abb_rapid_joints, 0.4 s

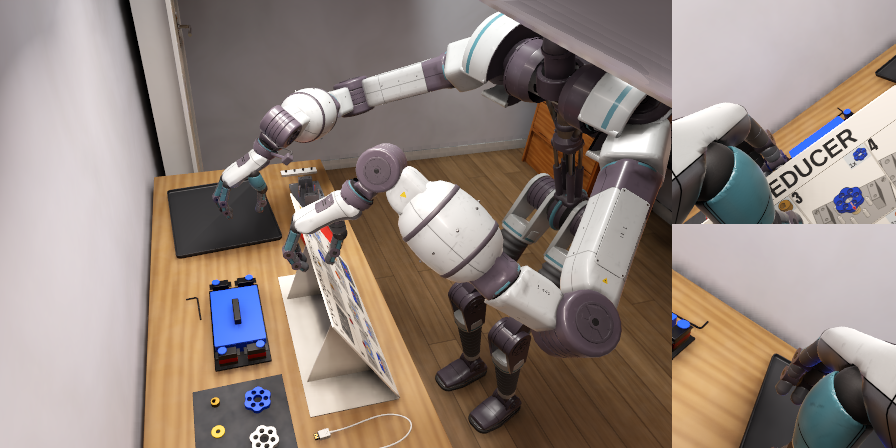R joints 64 53 -41 106 36 -80 52, 762 -345 127, -1 0 -100, 97 -26 -1, 60, tips 21 18 153, 34 98 154, 9 98 154. L joints 78 30 -46 110 42 -90 35, 743 44 245, 1 0 -100, -94 33 -1, 35, tips 21 -29 153, 29 -86 154, 6 -84 154. Torso joints 478. Base. Camera 1109 751 943, -40 -69 -61, -87 49 3
T_ROB_R: MoveAbsJ [64.3,52.6,-41.3,105.6,36.1,-80.1,52.3], vmax, fine, tool0;
T_ROB_R: g_MoveTo 60.0;
T_ROB_R: Set_thumb [21.1,17.6,152.8];
T_ROB_R: Set_index [33.5,98.0,154.5];
T_ROB_R: Set_middle [9.4,98.0,154.4];
T_ROB_L: MoveAbsJ [78.0,30.0,-46.5,109.7,42.0,-90.4,35.1], vmax, fine, tool0;
T_ROB_L: g_MoveTo 35.3;
T_ROB_L: Set_thumb [21.1,-29.4,152.9];
T_ROB_L: Set_index [29.3,-85.8,154.2];
T_ROB_L: Set_middle [6.3,-84.5,154.2];
Set_torso [478.2];
Set_base [0.0,0.0,0.0];

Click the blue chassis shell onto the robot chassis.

T_ROB_R: g_MoveTo 60.3;
T_ROB_R: Set_thumb [21.2,16.9,152.8];
T_ROB_R: Set_index [33.5,98.2,154.5];
T_ROB_L: MoveAbsJ [78.2,29.9,-46.4,109.5,42.1,-90.5,35.1], vmax, fine, tool0;
T_ROB_L: g_MoveTo 40.3;
T_ROB_L: Set_thumb [21.2,-27.9,152.6];
T_ROB_L: Set_index [29.3,-87.9,154.8];
T_ROB_L: Set_middle [6.3,-88.0,154.2];
Set_base [-0.1,-0.1,0.0];
